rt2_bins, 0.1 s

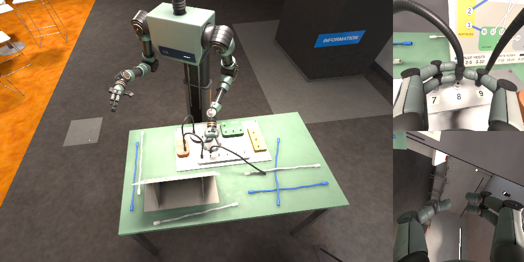R 532 -162 421, 90 44 -1, -17 36 92, 23, tips 0 -20 129, 12 19 131, -12 20 131. L 383 324 104, 86 34 -39, 38 -92 3, 11, tips 0 16 129, 12 -12 131, -12 -12 131. Base. Camera 1030 587 1188, -54 -30 -78, -43 90 -4

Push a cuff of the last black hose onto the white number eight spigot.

0 128 128 128 128 128 128 209 128 128 128 128 128 128 128 128 128 128 128 124 129 128 128 255 128 128 128 128 128 128 128 128 128 128 128 128
